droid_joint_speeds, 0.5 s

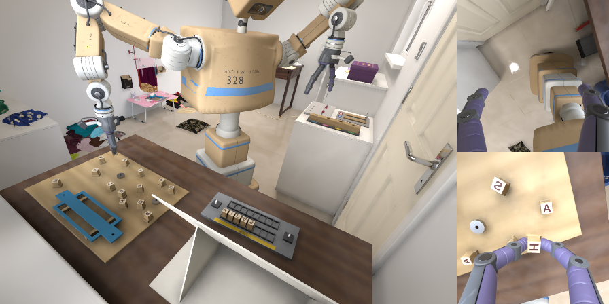R joints 60 136 -110 130 -42 -7 -106, -12 -537 811, 0 0 -100, -100 -4 0, 11, tips 0 -13 145, 0 15 146. L joints 149 26 -112 117 -71 47 -92, 308 201 1090, 0 0 -100, 0 -100 0, 126, tips 0 75 146, 0 -74 147. Torso joints 459. Base. Camera 802 -575 1292, -68 50 -54, 54 84 10

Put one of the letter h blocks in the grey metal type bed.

[-0.08, -0.84, 0.79, 0.19, -0.62, -0.16, 1.74, 1.00, 0.000, 0.000, 0.000, 0.000, 0.000, 0.000, 0.00, 0.01, 0.00, 0.01, 0.00, 0.00, 0.00, 0.00, 0.000, 0.000, 0.000, 0.000, 0.000, 0.000, 0.000, 0.000, 0.000, 0.000]
